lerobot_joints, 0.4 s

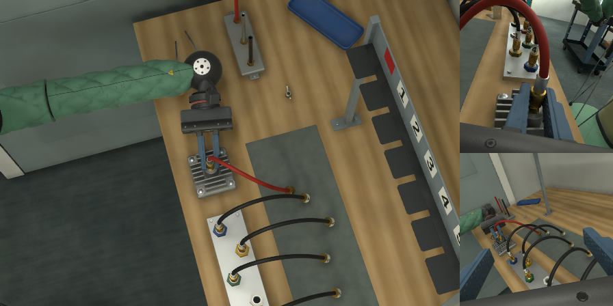R joints 2 20 -20 132 -121 55 -27, 580 4 1074, 43 87 -22, 89 -45 -3, 110. L joints -6 36 7 93 -68 97 -91, 556 425 866, -4 -97 -26, -100 4 0, 17. Torso joints 828. Camera 580 -157 2430, 1 36 -93, 99 -12 -3
{"right_j1.pos": 2.0, "right_j2.pos": 19.6, "right_j3.pos": -20.2, "right_j4.pos": 132.2, "right_j5.pos": -121.3, "right_j6.pos": 54.8, "right_j7.pos": -27.3, "right_grip.pos": 100, "left_j1.pos": -5.8, "left_j2.pos": 36.4, "left_j3.pos": 7.3, "left_j4.pos": 93.1, "left_j5.pos": -68.2, "left_j6.pos": 96.5, "left_j7.pos": -91.0, "left_grip.pos": 15, "t1.pos": 828.4}

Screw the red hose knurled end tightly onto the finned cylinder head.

{"right_j1.pos": 2.0, "right_j2.pos": 19.6, "right_j3.pos": -20.2, "right_j4.pos": 132.2, "right_j5.pos": -121.2, "right_j6.pos": 54.8, "right_j7.pos": -27.3, "right_grip.pos": 100, "left_j1.pos": -5.9, "left_j2.pos": 36.4, "left_j3.pos": 7.4, "left_j4.pos": 93.0, "left_j5.pos": -68.1, "left_j6.pos": 96.6, "left_j7.pos": -91.0, "left_grip.pos": 27, "t1.pos": 828.4}
